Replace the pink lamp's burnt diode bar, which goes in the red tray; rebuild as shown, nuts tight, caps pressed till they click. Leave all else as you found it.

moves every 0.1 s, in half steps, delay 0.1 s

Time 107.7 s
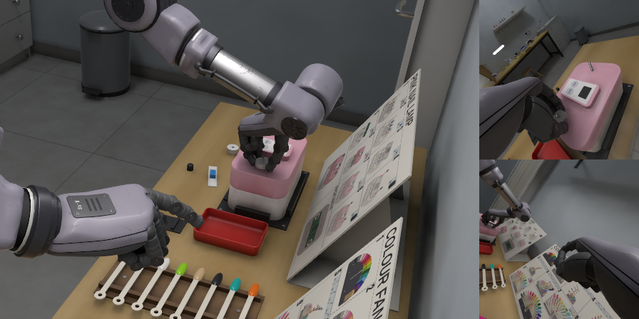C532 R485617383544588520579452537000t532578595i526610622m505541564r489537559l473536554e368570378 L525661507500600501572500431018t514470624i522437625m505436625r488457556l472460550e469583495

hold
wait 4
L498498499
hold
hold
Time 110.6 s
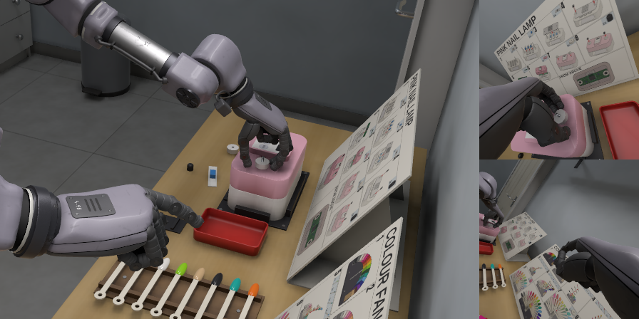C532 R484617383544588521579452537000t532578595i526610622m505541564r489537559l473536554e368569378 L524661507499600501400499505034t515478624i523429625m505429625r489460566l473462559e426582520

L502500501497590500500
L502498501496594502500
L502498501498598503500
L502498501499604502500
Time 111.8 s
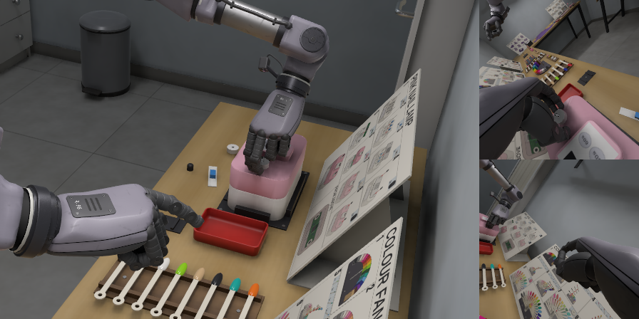C532 R485617383544588520579452537000t532578595i526610622m505541564r489537559l473536554e368570378 L524661508501600500567499574034t515478624i523429625m505428625r489460566l473462559e472581523

L502498497502592504500
L501498498503570502500
L501498498502548501500
L500500500502522501500
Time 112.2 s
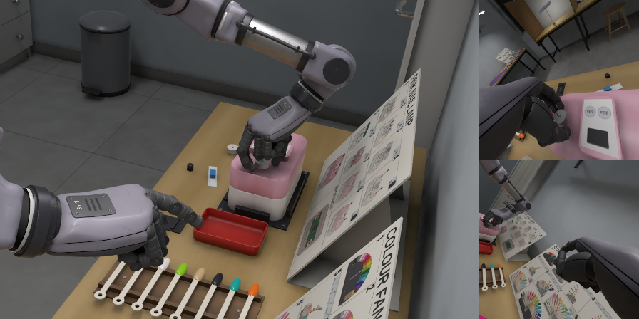C532 R484617383544588520579452537000t532578595i526610622m505541564r489537559l473536554e368570378 L525661507500600499598500520034t515478624i523429625m505428625r489460566l473462559e478581510

L498500499502506501500
hold
hold
Lt500499500i500502500m500502500
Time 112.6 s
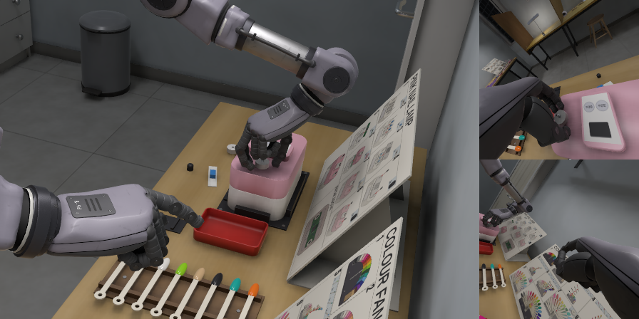C532 R484617383544588520579452537000t532578595i526610622m505541564r489537559l473536554e368570378 L525661507500600500599500517034t515478624i523429625m505429625r489460566l473462559e478581509

Lt500495500i500505500m500505500
L502500501500498500500t500492500m500505500
Li500505500m500505500
Li500505500m500505500
L500500500500496500500t501500500i500501500m500501500
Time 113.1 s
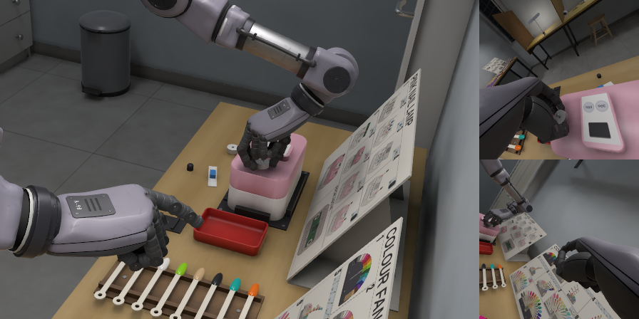C532 R484617383544588520579452537000t532578595i526610622m505541564r489537559l473536554e368570378 L525661507500600500598500518022t514472624i522434626m505434626r489460566l473462559e478580509

L500500500500482500500t501490497i500505498m500505498r500500499l500500499
L500500500500464500500t502479493i499510497m500509496r500500497l500500497
L500500500500438500500t503473490i499513495m500513494
L499500502500418500500r500500497l500500498
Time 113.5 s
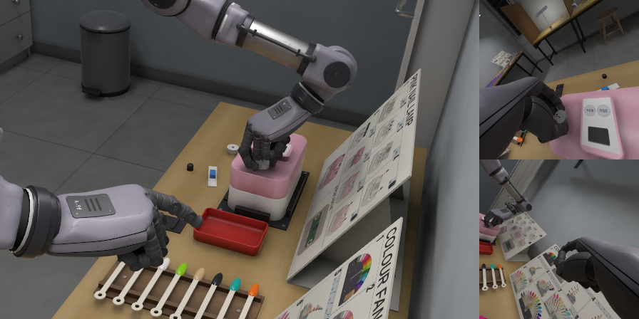C532 R485617383544588520579452537000t532578595i526610622m505541564r489537559l473536554e368570378 L525661507500600500593500537019t514470624i522436625m505435625r489460564l473462557e476581515

L499500502500406500500i499514496m500513495r500500497l500500498
L497498500498396499500t505474490i499513496l500500498
L497498500498394499500r500500497l500500498
L497500500498394499500l500499498
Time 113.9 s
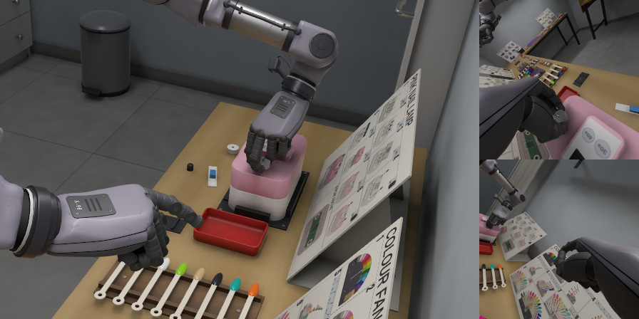C532 R484617383544588521579452537000t532578595i526610622m505541564r489537559l473536554e368569378 L524661507499600501537499593018t513469624i522436625m505435625r489460560l473462554e464580532

L498500499498392499500r500499497l500499498
L497500500500392497500
L497500500500394497500l500499498
L498500499500396497500r500499499
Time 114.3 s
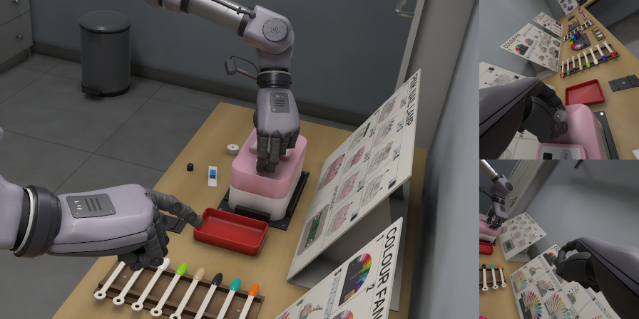C532 R484617383544588521579452537000t532578595i526610622m505541564r489537559l473536554e368569378 L524661507499600501459499591018t514469624i522436625m505435625r488459557l473461552e445579540

L498500499500398497500
L498500499501398498500
L498500499501404498500r500499499l500499500
L501500498502408497500
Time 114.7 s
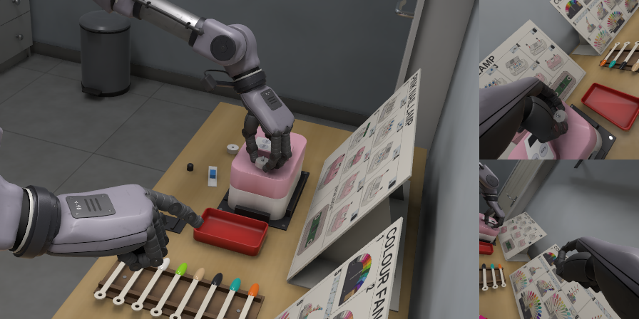C532 R484617383544588520579452537000t532578595i526610622m505541564r489537559l473536554e368570378 L524661507498600499412499547018t514469624i522436625m505436625r488458556l472461551e429581528

L500500500504412498500
L500500497503412500500
L500500497503410500500
L501500498503404500500
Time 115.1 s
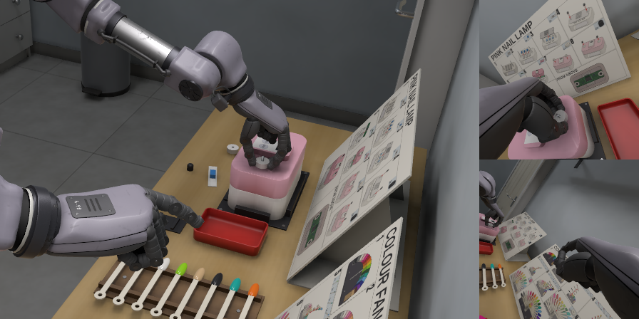C532 R485617383544588520579452537000t532578595i526610622m505541564r489537559l473536554e368570378 L524661507499600499403499474018t514469624i522436625m505436625r488457556l472460551e426583513

L501500498503398500500
L500500500503396500500
L500500500504396501500
L500500500503392502500
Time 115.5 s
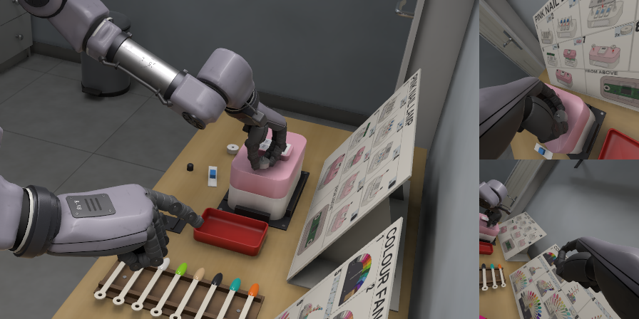C532 R484617383544588520579452537000t532578595i526610622m505541564r489537559l473536554e368570378 L525661507500600499441499419018t514469624i522436625m505436625r488457556l472460551e436585500

L500500500502396501500
L500500500502396501500
L500498500500396503500
L500498500500400503500
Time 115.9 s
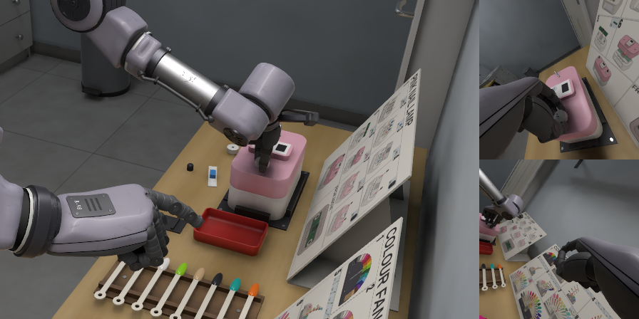C532 R485617383544588520579452537000t532578595i526610622m505541564r489537559l473536554e368570378 L525661507501600499526499403018t514469624i522436625m505436625r488457556l472460551e455585494

L498500499500410503500
L498498499499430504500
L500498500499454504500
L498500499500476503500
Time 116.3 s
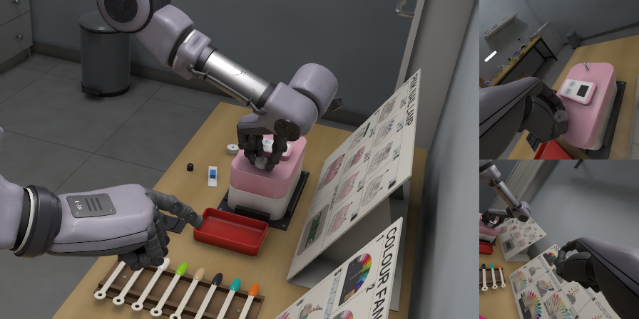C532 R485617383544588520579452537000t532578595i526610622m505541564r489537559l473536554e368570378 L525661507501600500569500427018t514469624i522436625m505436625r488457556l472460551e468583495

hold
hold
Lt503482494i499509497m500509496
L500500500500502500500t501495499i500503499m500503499
Lt500501500i500499500m500499500
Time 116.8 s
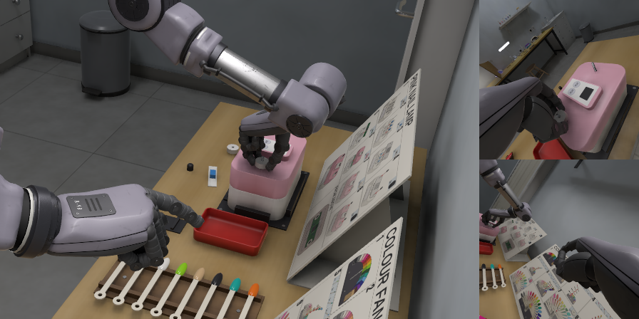C532 R485617383544588520579452537000t532578595i526610622m505541564r489537559l473536554e368570378 L525661507500600500573500431019t514470624i522436625m505435625r488457556l472460551e469583495

L498500499500504500500
L498500499500518500500i500499500m500499500
L500500500500536500500t500500499i500499500m500499500
L500500500500560500500t500503500i500497500m500497500
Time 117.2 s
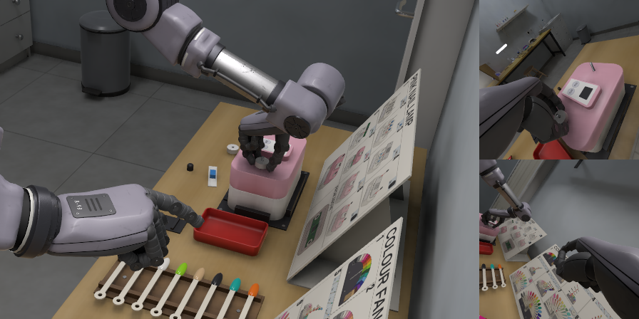C532 R485617383544588520579452537000t532578595i526610622m505541564r489537559l473536554e368570378 L525661507500600500566500425023t515472624i522434625m505434625r488457556l472460551e466583495

L498500499500582500500t500506500i501494500m500494500r500501503l500501503
L497500498500596500500t500506501i500496500m500496500r500502506l501502505
L498500499500604500500t500504500r500503507l501502506
L497500500498608499500t500501500r500501506
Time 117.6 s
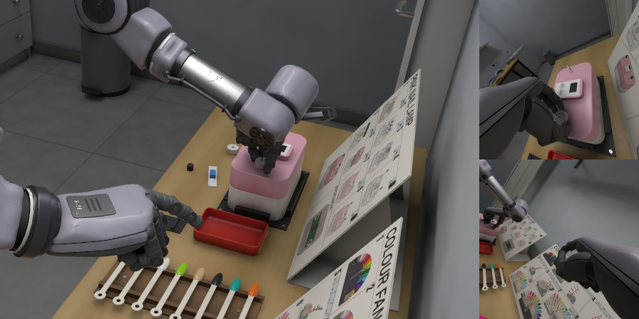C532 R484617383544588520579452537000t532578595i526610622m505541564r489537559l473536554e368570378 L525661507499600500500500400034t515478624i523429625m505429625r489460561l473462556e449585494

L497500500500606497500r500500504l500501503
L497500500500606497500r500500503
L500500500500608497500
L499498502500608497500l500500501
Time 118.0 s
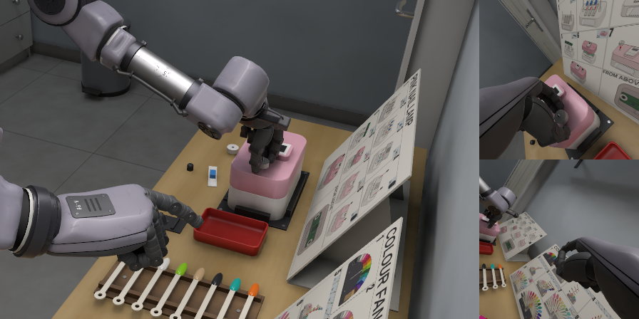C532 R484617383544588520579452537000t532578595i526610622m505541564r489537559l473536554e368570378 L524661507499600500435499424034t515478624i523429625m505429625r489460566l473463559e432584503

L499498502498604499500
L499498502498596499500
L500498503497592498500
L499498502497588498500
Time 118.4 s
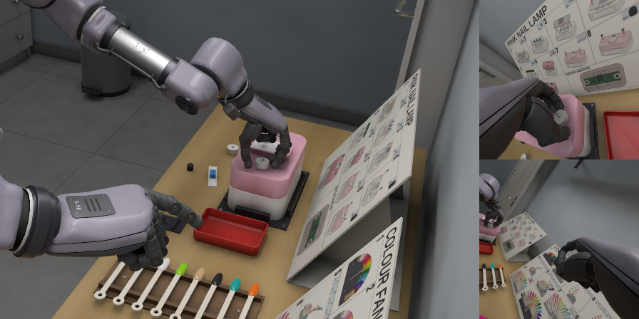C532 R484617383544588521579452537000t532578595i526610622m505541564r489537559l473536554e368570378 L524661507499600501401499489034t515478624i523429625m505429625r489460566l473463560e426582517

L502498501498588499500
L502498501499590502500
L502498501497594500500
L502498501497600500500
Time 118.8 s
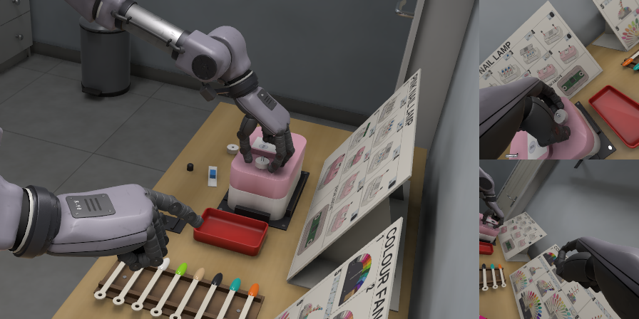C532 R484617383544588520579452537000t532578595i526610622m505541564r489537559l473536554e368570378 L524661507500600502415499553034t515478624i523429625m505429625r489460566l473463560e433580533

L502496501497602500500
L503496500498608503500
L504496501498608503500
L504498501496606502500
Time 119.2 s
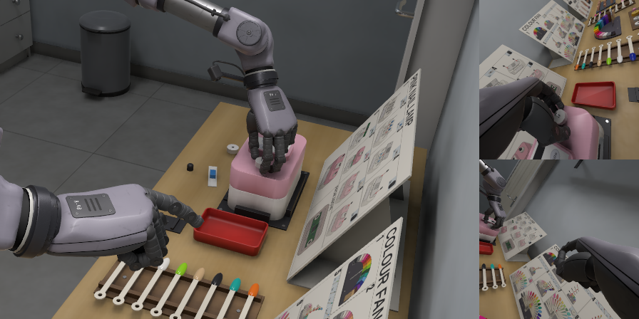C532 R485617383544588520579452537000t532578595i526610622m505541564r489537559l473536554e368570378 L524661508501600502486499599034t515478624i523429625m505429625r489460566l473463560e451579539

L503498500498604503500
L503498500500606503500
L502498497500608503500
L501498498500606503500
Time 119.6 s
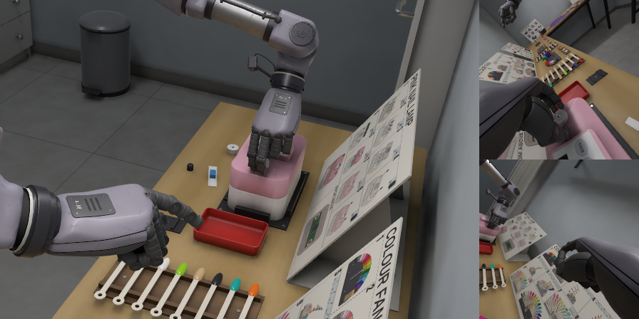C532 R485617383544588520579452537000t532578595i526610622m505541564r489537559l473536554e368570378 L524661508501600500560499580034t515478624i523429625m505429625r489460566l473463560e469581527

L501498498500600503500
L501498498500592503500
L502496497502568504500
L501498498503548502500
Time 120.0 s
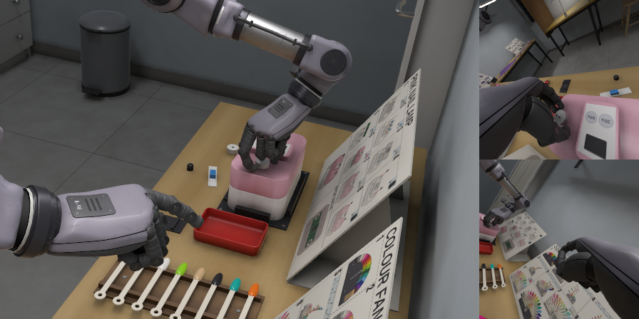C532 R485617383544588520579452537000t532578595i526610622m505541564r489537559l473536554e368570378 L525661507500600499595500532034t515478624i523429625m505429625r489460566l473463560e477581512

L500498500502524501500
hold
hold
hold
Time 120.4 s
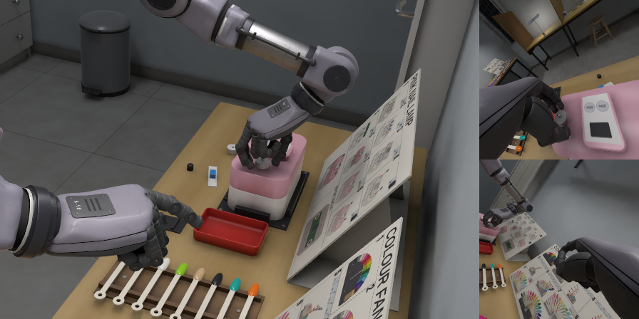C532 R484617383544588520579452537000t532578595i526610622m505541564r489537559l473536554e368570378 L525660507500600500598501517034t515478624i523429625m505429625r489460566l473463560e478581509

Lt500499500i500502500m500502500
Lt500495500i500505500m500505500
Lt500492500m500505500
L500500500500498500500t500494500i500505500m500505500
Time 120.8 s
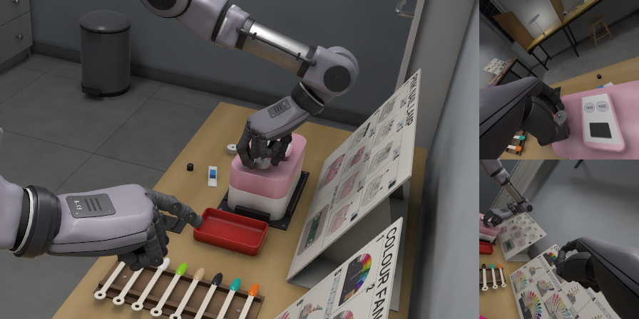C532 R484617383544588520579452537000t532578595i526610622m505541564r489537559l473536554e368570378 L525660507499600500598501518024t515472624i522433625m505433625r489460566l473463560e478581509

Li500505500m500505500
L500502500500496500500t500501500i500501500m500501500
L500500500501482498500t501490498i500504499m500504498r500500499l500500499
L502500501501464498500t502479493i499509497m500509496r500500497l500500497
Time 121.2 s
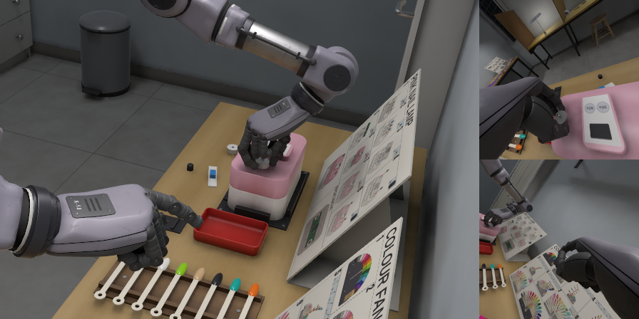C532 R484617383544588520579452537000t532578595i526610622m505541564r489537559l473536554e368570378 L525660507500600501596500527020t514471624i522435625m505435625r489460565l473463559e477581510

L500500500500440500500t503473489i499513495m500513494
L499500502500418500500t504475490r500500497l500500497
L499500502498404499500t504474490i499514495m500514494r500500497l500500498
L499500502498396499500i499514496l500500498
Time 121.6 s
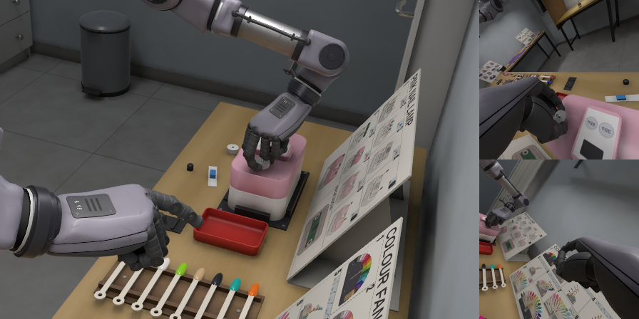C532 R484617383544588521579452537000t532578595i526610622m505541564r489537559l473536554e368569378 L525661507500600501562499579018t514469623i522436625m505436625r489460561l473463555e472581523

L497500500498394499500r500500497l500500498
L497500500498396499500l500499498
L497500500498396499500t505474491r500499497l500499498
L497500500500394497500
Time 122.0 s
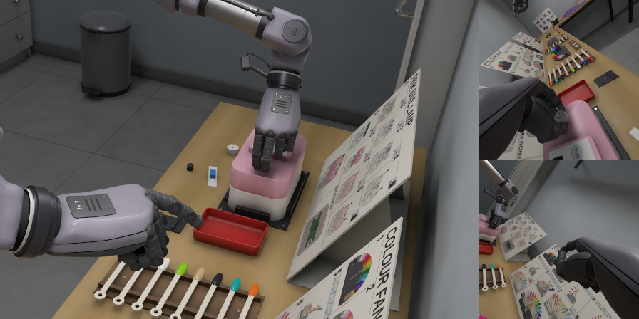C532 R484617383544588521579452537000t532578595i526610622m505541564r489537559l473536554e368569378 L524661507499600501498499600018t513469624i522436625m505436625r489460558l473462553e455579538

L497500500500394497500
L498500499500394497500t505474490m500513495r500499499l500499499
L498500499500396497500
L498500499501398498500
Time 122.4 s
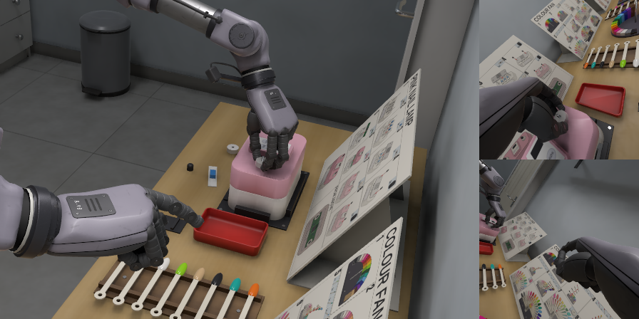C532 R484617383544588520579452537000t532578595i526610622m505541564r489537559l473536554e368570378 L524660507499600500422499562018t514469624i522436625m505436625r488458557l472461552e436579536

L498500499501402498500t505474490r500499499l500499499
L500500497502408497500
L500500497504412498500
L500500497503410500500
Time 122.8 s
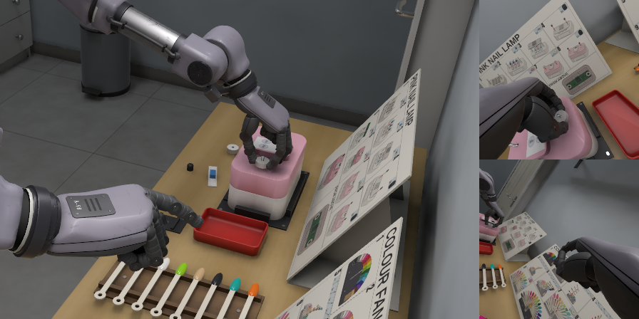C532 R484617383544588520579452537000t532578595i526610622m505541564r489537559l473536554e368570378 L524660507499600499400499507018t514469624i522436625m505436625r488457556l472460551e426582520

L500500497503406500500
L500500497503402500500
L501502498503398500500
L501500498503396500500
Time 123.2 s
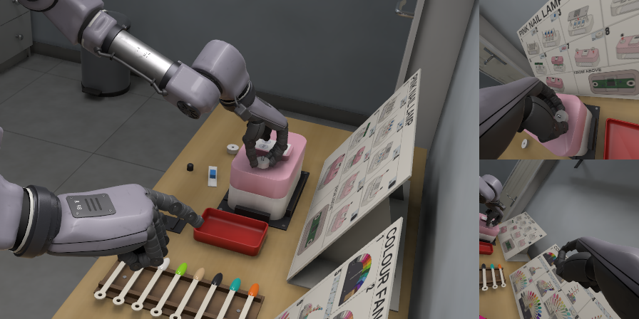C532 R484617383544588520579452537000t532578595i526610622m505541564r489537559l473536554e368570378 L524660507500600499428499431018t515469624i522436625m505436625r488457556l472460551e429584506

L501500498504394501500
L501500498503396502500
L501500498502394501500
L501500498502394501500
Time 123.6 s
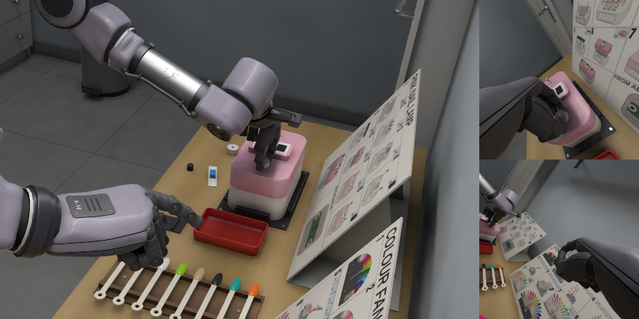C532 R484617383544588520579452537000t532578595i526610622m505541564r489537559l473536554e368570378 L525660507501600499498499400018t515469624i522436625m505436625r488457556l472460551e445585496

L500500500500396503500
L500500500500400503500
L500500500502410504500
L500500500500432503500
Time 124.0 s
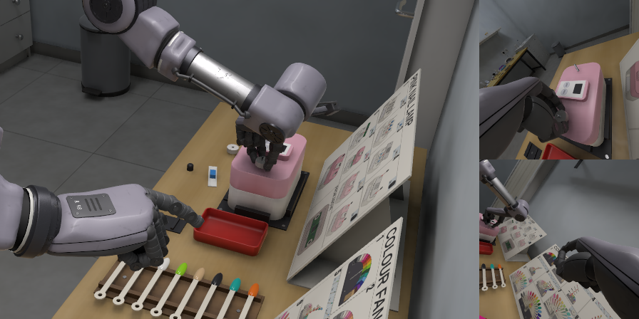C532 R485617383544588520579452537000t532578595i526610622m505541564r489537559l473536554e368570378 L525660507501600500557500418018t515469624i522436625m505436625r488457556l472460551e464584494

L500498500500456503500
L498496499500478503500
L500494500
L500492500
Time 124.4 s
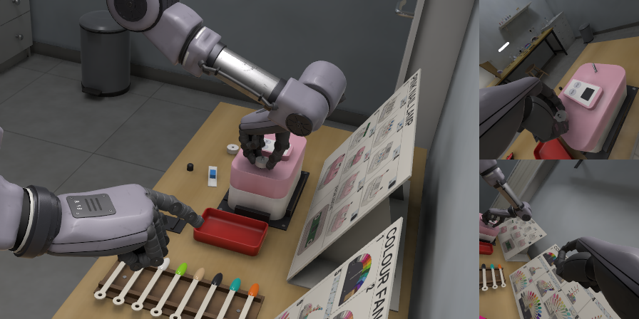C532 R485617383544588520579452537000t532578595i526610622m505541564r489537559l473536554e368570378 L525660507500600501573500432018t515469624i522436625m505436625r488457556l472460551e468583495

L500488500
L500490500
L500494500
hold
